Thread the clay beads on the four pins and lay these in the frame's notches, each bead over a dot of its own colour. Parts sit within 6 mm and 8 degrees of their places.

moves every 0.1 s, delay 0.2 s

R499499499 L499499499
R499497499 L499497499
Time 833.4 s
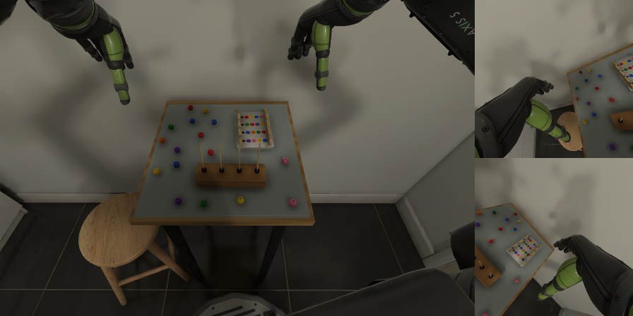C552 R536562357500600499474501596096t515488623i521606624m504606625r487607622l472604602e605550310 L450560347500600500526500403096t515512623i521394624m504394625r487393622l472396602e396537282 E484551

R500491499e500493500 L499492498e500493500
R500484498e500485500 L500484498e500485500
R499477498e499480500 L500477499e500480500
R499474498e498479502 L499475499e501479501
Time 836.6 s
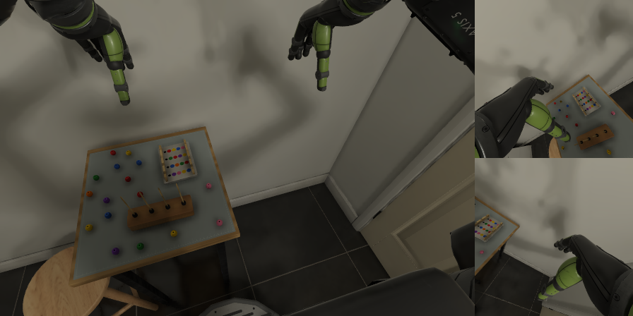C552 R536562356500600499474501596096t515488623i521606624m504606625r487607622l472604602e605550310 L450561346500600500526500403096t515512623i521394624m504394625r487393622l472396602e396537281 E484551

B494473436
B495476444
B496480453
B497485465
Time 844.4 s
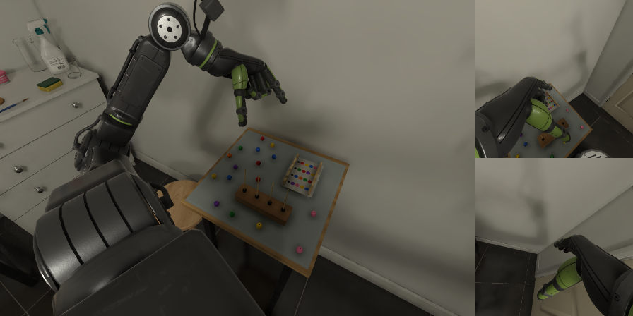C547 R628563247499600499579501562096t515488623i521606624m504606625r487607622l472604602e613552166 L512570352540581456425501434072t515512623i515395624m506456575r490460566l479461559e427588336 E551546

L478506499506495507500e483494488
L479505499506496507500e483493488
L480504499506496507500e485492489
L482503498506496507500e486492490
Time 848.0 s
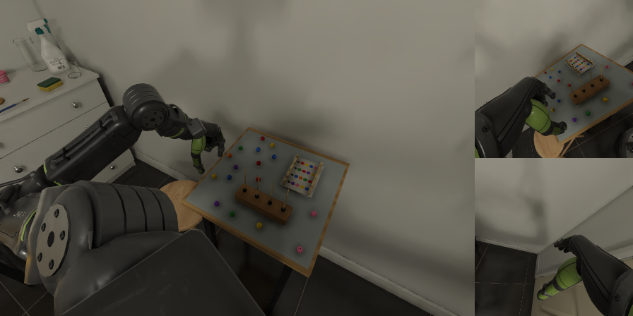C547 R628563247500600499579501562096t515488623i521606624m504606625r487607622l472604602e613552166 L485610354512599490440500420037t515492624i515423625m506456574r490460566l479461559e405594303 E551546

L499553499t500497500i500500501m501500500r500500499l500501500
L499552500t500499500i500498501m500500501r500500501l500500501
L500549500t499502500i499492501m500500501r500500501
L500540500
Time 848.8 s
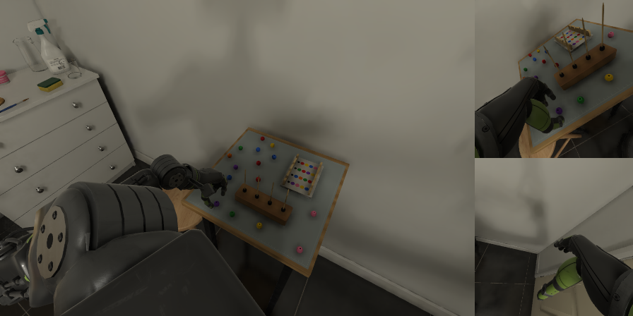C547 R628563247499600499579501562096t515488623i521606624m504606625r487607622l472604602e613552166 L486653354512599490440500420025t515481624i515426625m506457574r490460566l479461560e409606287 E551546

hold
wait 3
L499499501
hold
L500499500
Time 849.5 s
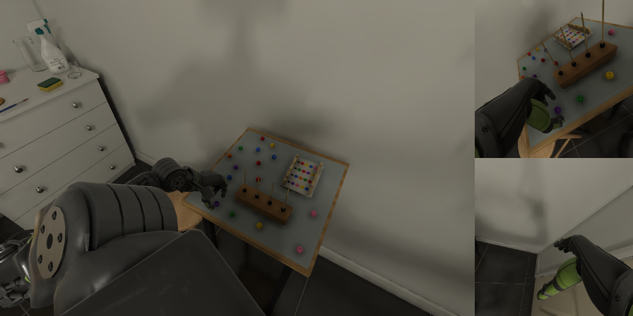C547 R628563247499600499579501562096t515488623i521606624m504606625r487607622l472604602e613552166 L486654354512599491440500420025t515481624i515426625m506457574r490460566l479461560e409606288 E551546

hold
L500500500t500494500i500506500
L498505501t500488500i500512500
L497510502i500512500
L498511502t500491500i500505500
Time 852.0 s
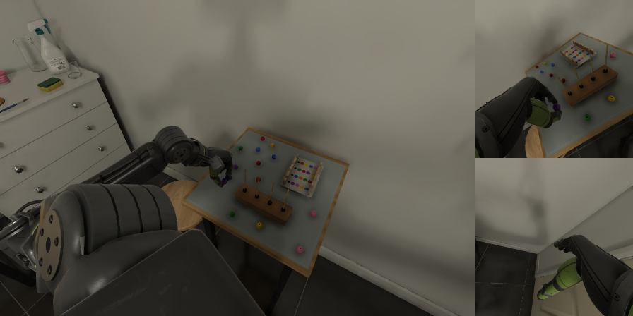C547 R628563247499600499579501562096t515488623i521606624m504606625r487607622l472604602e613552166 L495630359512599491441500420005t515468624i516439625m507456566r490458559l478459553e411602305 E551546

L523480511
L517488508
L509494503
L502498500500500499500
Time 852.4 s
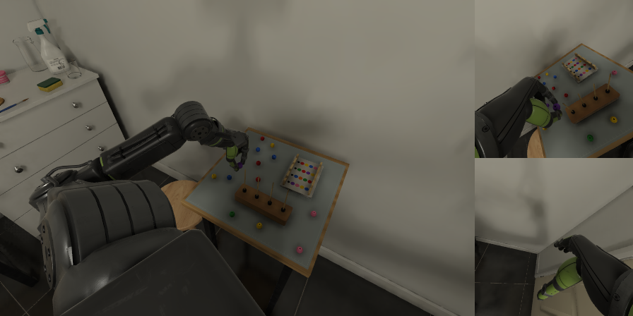C547 R628563247499600499579501562096t515488623i521606624m504606625r487607622l472604602e612552166 L504621364512599491440500420005t515468624i516439625m507456566r490458559l478459553e417597320 E551546

L499499499
hold
hold
hold
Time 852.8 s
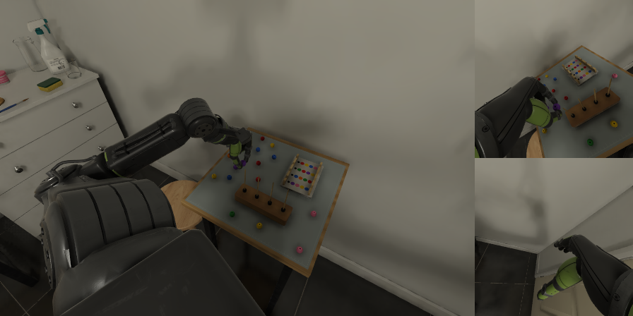C547 R628563247499600499579501562096t515488623i521606624m504606625r487607622l472604602e613552166 L505621364513599490440500420005t515468624i516439625m507456566r490458559l478459553e417597321 E551546

hold
L500500498
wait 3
L503500497
L505501494e500496504
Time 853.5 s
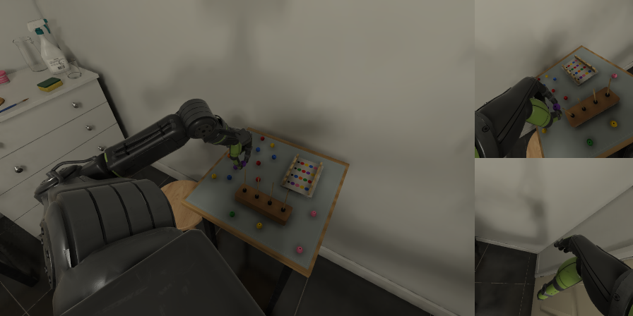C547 R628563247499600499579501562096t515488623i521606624m504606625r487607622l472604602e613552166 L505621364513599491440500420005t515468624i516439625m507456566r490458559l478459553e417597321 E551546

L504501495e500497503
L501502498
L500503499
L499504499
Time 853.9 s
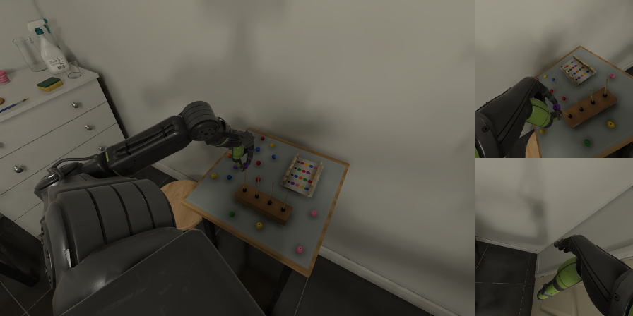C547 R628563247499600499579501562096t515488623i521606624m504606625r487607622l472604602e613552166 L507622362513599491440500420005t515468624i516439625m507456566r490458559l478459553e417596322 E551546

L499505499
L500507499
L500513499
L500519500
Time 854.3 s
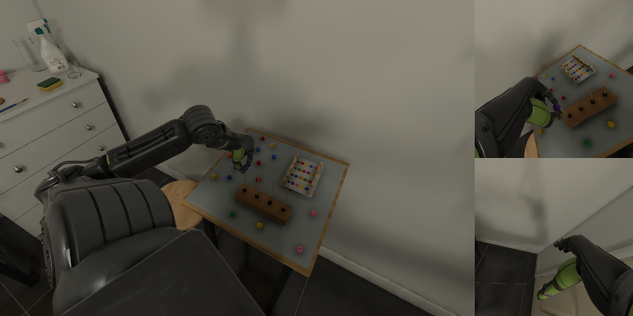C547 R628563247499600499579501562096t515488623i521606624m504606625r487607622l472604602e613552166 L507625362513599490440500420005t515468624i516439625m507456566r490458559l478459553e417597320 E551546

L500524499
L500527499
L500528499
L499527500
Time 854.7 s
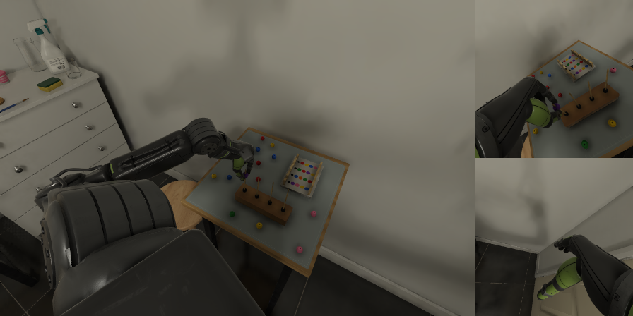C547 R628563247499600499579501562096t515488623i521606624m504606625r487607622l472604602e613552166 L507635362513599490440500420005t515468624i516439625m507456566r490458559l478459553e417601317 E551546

L499522500
L500515499
L500507499
hold
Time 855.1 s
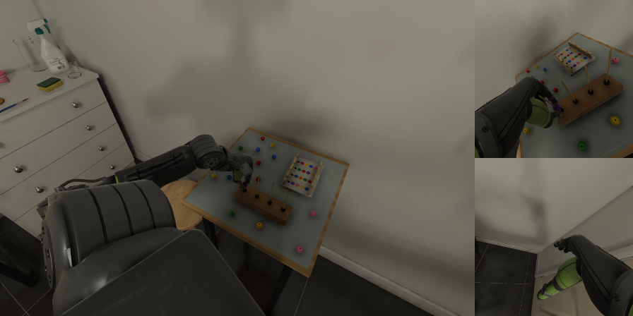C547 R628563247499600499579501562096t515488623i521606624m504606625r487607622l472604602e613552166 L507644362513599490440500420005t515468624i516439625m507456566r490458559l478459553e418604314 E551546

hold
L500499499
Lt500496499i501503499m500500501r500500501
L500498499t500499500i500501500m500500501r500500501
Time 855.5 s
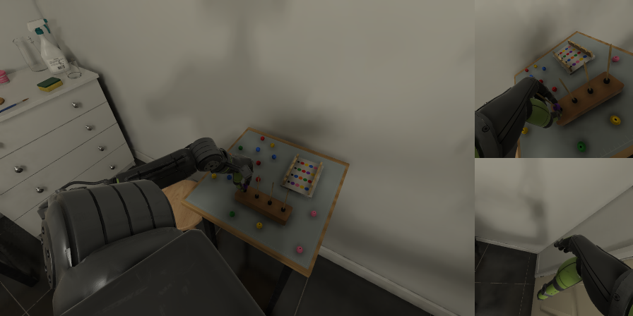C547 R628563247499600499579501562096t515488623i521606624m504606625r487607622l472604602e613552166 L507646362513599491440500420005t515468624i516439625m507456566r490458559l478459553e418605313 E551546

L500496499t500501500i500499500m500500499r500500499
L499489500t500503500i499497500m500500499r500500499
L499480500t500505500i499495500
L500468499t500512500i499488500m500501503r500501503l500500502
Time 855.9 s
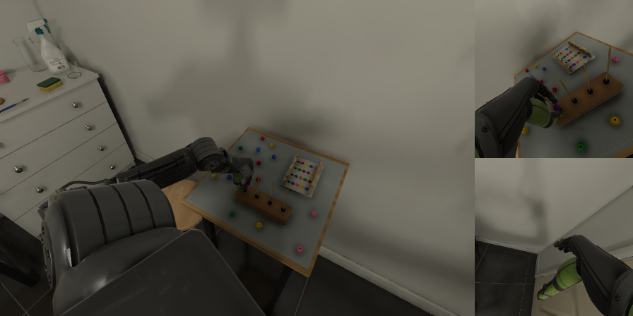C547 R628563247499600499579501562096t515488623i521606624m504606625r487607622l472604602e613552166 L507645362513599490440500420007t515469624i516438625m507456566r490458559l478459553e418605313 E551546

L500459500i500489500m500502504r500501505
L501457502m500500507l501502503
L504460505r500501504l501502503
L509471513r500500502l501501503
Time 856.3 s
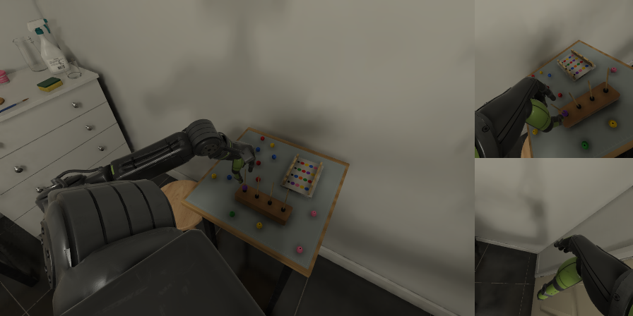C547 R628563247499600499579501562096t515488623i521606624m504606625r487607622l472604602e613552166 L508628363513599491441500420024t515480624i515426625m507458570r490459563l478460555e418599320 E551546

L514484521m499499502r500500502l500500502e511480528
L520497529l500500502e514480529
L523507535m500500501e521486528
L524515538e527497523
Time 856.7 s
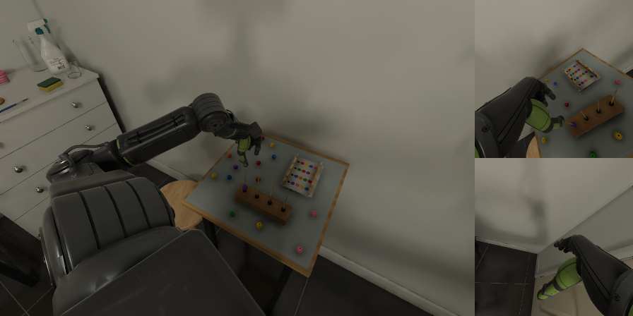C547 R628563247499600499579501562096t515488623i521606624m504606625r487607622l472604602e613552166 L514620372513599490440500420026t515481624i515425625m506456574r491460565l479461559e423591332 E551546

L524520537e532509517
L524524535
L524527533
L523530531
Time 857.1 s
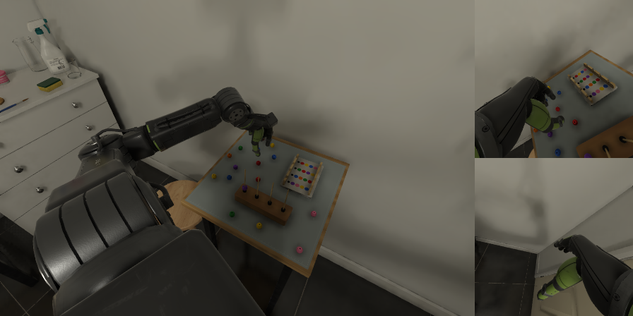C547 R628563247499600499579501562096t515488623i521606624m504606625r487607622l472604602e612552165 L524629388513599490440499420026t515481624i515425625m506457574r491460566l479461559e436593339 E551546

L522532530
L519534527501500500500
L517535522
L512532514
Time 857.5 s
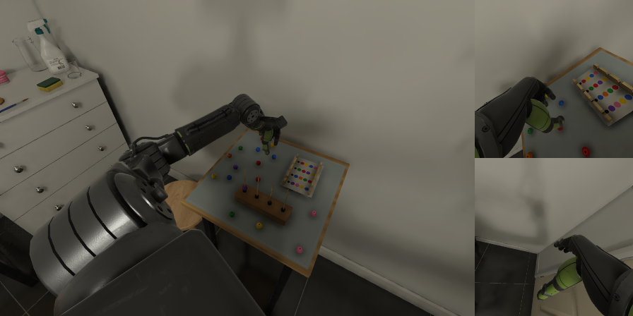C547 R628563247499600499579501562096t515488623i521606624m504606625r487607622l472604602e612552165 L534642401513599489440499420026t515481624i515425625m506457574r491460566l479461559e452601341 E551546

L506525506
L502514501
hold
L500500499
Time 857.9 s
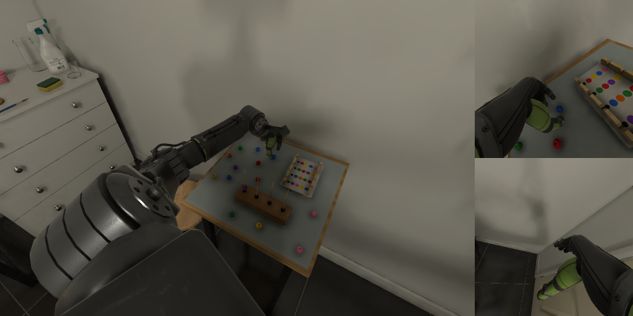C547 R628563247499600499579501562096t515488623i521606624m504606625r487607622l472604602e612552165 L537653406513599490440499420026t515481624i515425625m506457574r491460566l479461559e459604340 E551546

hold
L500500500t500494500i500506500
L499504500t500488500i500512500
L499508501t500489500i500512500
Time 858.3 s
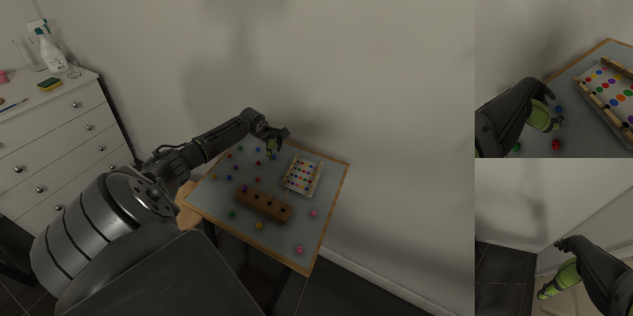C547 R628563247499600499579501562096t515488623i521606624m504606625r487607622l472604602e612552165 L537654406513599490440500420024t515480624i515426625m506457574r491460566l479461559e460604340 E551546

L499510500t500495500i500505500
L500508500t500496499i500505499m500500499l500500499
L499504499t500498500i500503500m499500500l500500501
L499500499t500498500l500500501
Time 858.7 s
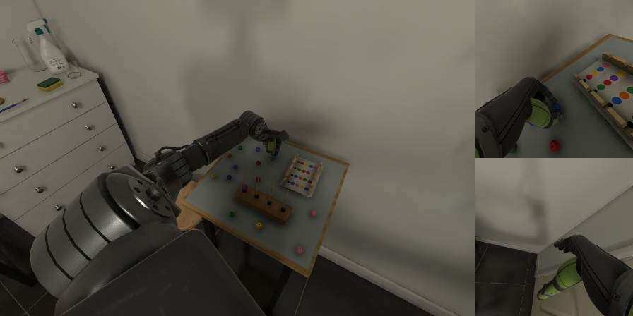C547 R628563247499600499579501562096t515488623i521606624m504606625r487607622l472604602e612552165 L537657406513599490440500420009t515470624i515436625m507457574r491460566l479461559e461605340 E551546

Lt500497500
Lt500498500i500504499l500500499
Lt500494498i501508497m501500497r500500498l500500497
Lt501491497i502511496r500500497l501500497
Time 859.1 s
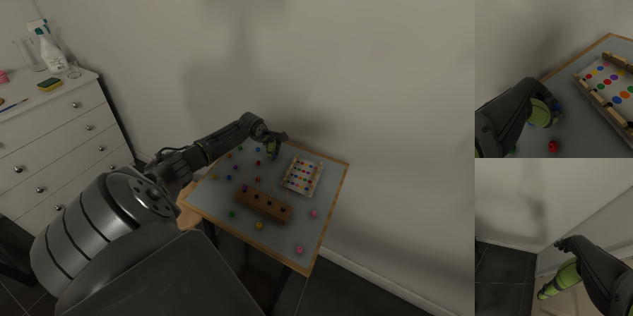C547 R628563247499600499579501562096t515488623i521606624m504606625r487607622l472604602e612552165 L537658407513599490440500420006t515468624i515438626m506457574r491460566l479461560e461605340 E551546

Lm500500497
Lt501490497i502509497m500500497r500500497l501499497
L500498499m500500497r499500497
L499489499m500500497l500500498
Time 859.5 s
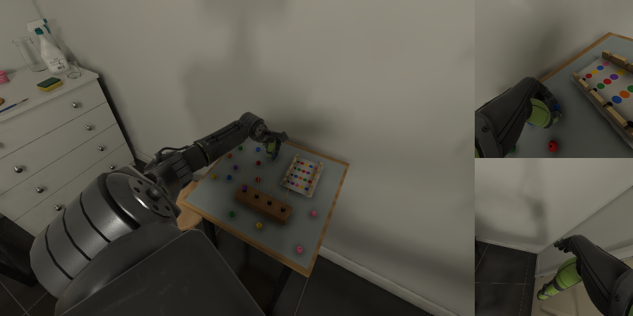C547 R628563247499600499579501562096t515488623i521606624m504606625r487607622l472604602e612552165 L537658406513599490440500420005t515468624i516440625m506456570r491460562l479461556e461605340 E551546

L498477497t501492498i501508498m500500497r500500497l500500498
L495467489501503500500t501495499i500504499m500500497l500500498
L491463478500507500500t501497499i500503499r500499498l500499498
L486463468500511500500t501496499i500504499m500499499
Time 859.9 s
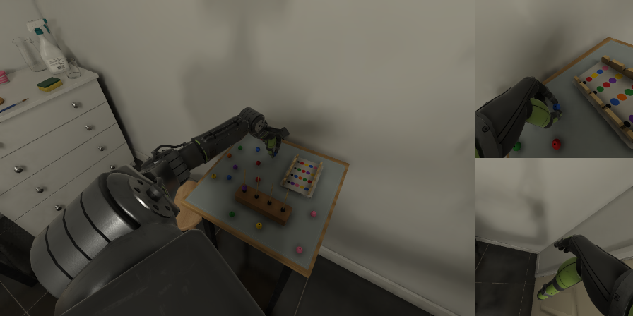C547 R628563247499600499579501562096t515488623i521606624m504606625r487607622l472604602e612552165 L536650404512599491439500421005t515468624i516440625m506456567r490460559l479460553e456603340 E551546

L483465461500514500500t500494499i500506499r499498500l500499500
L481469458499515500500t501493498i501507498m500499499r500499499
L481471456499516500500t501492498i501508497m500500498r500499499l500499499
L480474455499516500500t501491498i501509497m500500498r500499498
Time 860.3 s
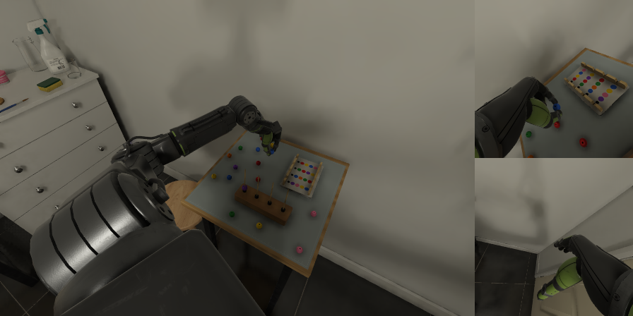C547 R628563247499600499579501562096t515488623i521606624m504606625r487607622l472604602e612552165 L530637391511599490427501431006t515468624i516440626m507456565r490458558l478459553e445598340 E551546

L480475454499515500500t501490497i501510497
L481477455499514499500l500500499
L482479456499513500500t501490497e475488486
L485484464499509500500e483502485
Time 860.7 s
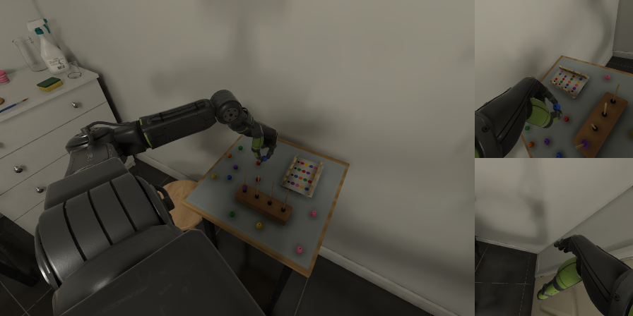C547 R628563247499600499579501562096t515488623i521606624m504606625r487607622l472604602e612552165 L520625370508599487413501452005t515467624i516440625m507455563r490457556l478458551e425584337 E551546

L489490474499505500500
L494495486
L497497495499501500500t501492498i501509497m500499499
L499499499t501495499i501505498
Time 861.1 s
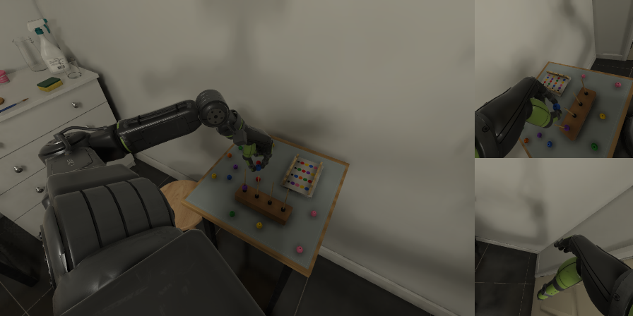C547 R628563247499600499579501562096t515488623i521606624m504606625r487607622l472604602e613552166 L516620359506599486409500460005t515467624i516440625m507455563r490457556l478458551e420585333 E551546

Lt501497499i501504499m500500501r500500501l501500501
L500499499m500501503r500501502l501501502
L502500495t500496499
L504502491m500501502r500501502
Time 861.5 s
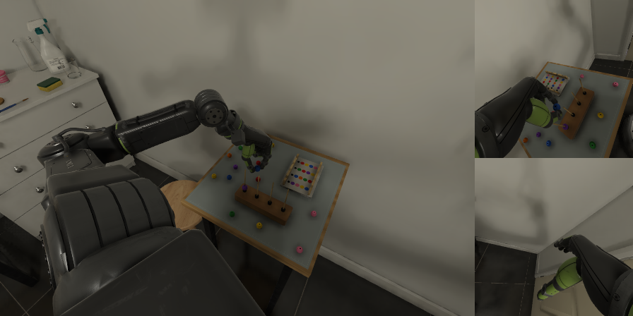C547 R628563247499600499579501562096t515488623i521606624m504606625r487607622l472604602e613552166 L515620359506599485408500460006t516468624i516439625m507455564r490458557l478459552e419585332 E551546

L503503493
L501503497
L500503499
L499503500
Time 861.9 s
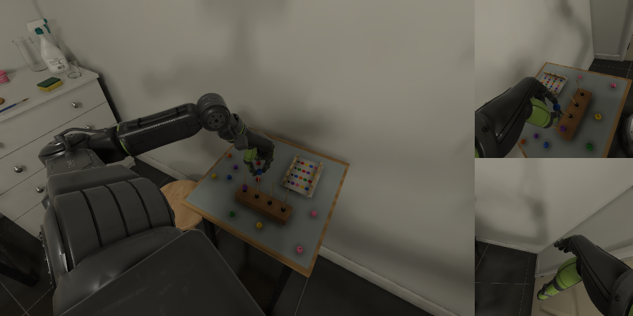C547 R628563247499600499579501562096t515488623i521606624m504606625r487607622l472604602e613552166 L517622356506599486408500460006t515468624i516440625m507456566r490459559l479459553e420585332 E551546

L499505499
L499508499
L499512499
L500518499
